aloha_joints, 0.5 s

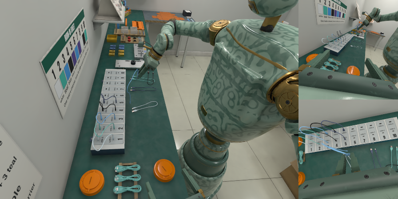R joints 71 62 -74 136 80 -103 105, 433 -239 237, 52 -1 -85, 1 -100 2, 14. L joints 3 52 4 94 157 -93 123, 408 312 228, 22 -95 -20, -97 -23 -1, 110. Torso joints 383. Base. Camera 532 495 717, -17 -73 -66, -99 15 9
[0.048, 0.909, 0.072, 1.635, 2.739, -1.614, 2.149, 1.00, 1.240, 1.077, -1.298, 2.382, 1.401, -1.798, 1.825, 0.13, 0.383, 0.000, 0.000, 0.000]

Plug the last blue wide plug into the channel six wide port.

[0.048, 0.909, 0.071, 1.635, 2.738, -1.614, 2.149, 1.00, 0.970, 1.021, -1.366, 2.090, 0.890, -1.401, 1.681, 0.00, 0.383, 0.000, 0.000, 0.000]
